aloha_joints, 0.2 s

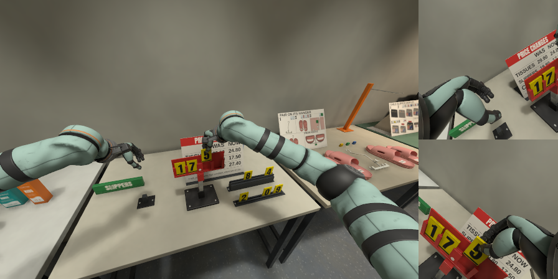R joints 78 33 -51 87 76 -81 74, 584 14 297, 9 23 -97, 94 31 16, 0, tips 12 32 105, 20 45 105, 6 44 106. L joints 59 82 -43 123 85 -79 103, 493 249 302, 15 -31 -94, -97 -25 -7, 26, tips 13 -20 105, 20 -59 105, 5 -58 105. Torso joints 325. Base. Camera 113 2 628, 86 0 -52, 0 -100 0
[1.033, 1.426, -0.744, 2.140, 1.490, -1.382, 1.800, 0.32, 0.013, -0.020, 0.105, 0.020, -0.059, 0.105, 0.005, -0.058, 0.105, 1.366, 0.578, -0.890, 1.520, 1.322, -1.408, 1.293, 0.00, 0.012, 0.032, 0.105, 0.020, 0.045, 0.105, 0.006, 0.044, 0.106, 0.325, 0.000, 0.000, 0.000]

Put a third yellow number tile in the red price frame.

[1.034, 1.427, -0.743, 2.141, 1.490, -1.382, 1.801, 0.32, 0.013, -0.019, 0.105, 0.020, -0.059, 0.105, 0.005, -0.058, 0.106, 1.354, 0.576, -0.895, 1.522, 1.307, -1.398, 1.290, 0.00, 0.012, 0.042, 0.101, 0.019, 0.041, 0.104, 0.005, 0.037, 0.103, 0.325, 0.000, 0.000, 0.000]
